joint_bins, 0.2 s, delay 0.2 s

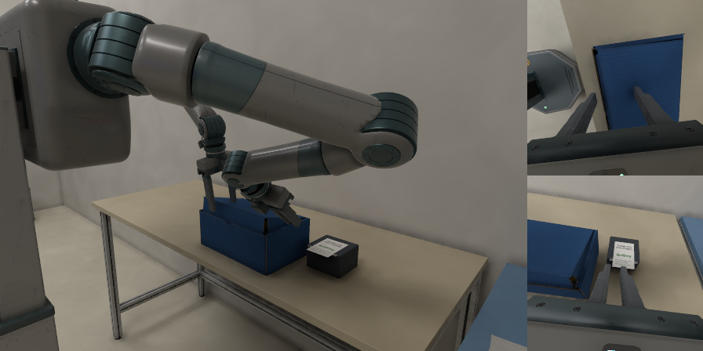R joints 69 52 -117 141 -2 -87 107, 505 -239 190, 74 0 -67, -1 -100 0, 20. L joints 94 19 -123 117 69 -61 14, 507 61 173, 14 0 -99, 99 -1 14, 79. Torso joints 875. Base. Camera -210 -812 528, 70 67 -23, 69 -72 0

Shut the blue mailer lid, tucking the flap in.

128 128 128 128 128 128 128 40 125 127 127 124 130 129 124 156 128 128 128 128
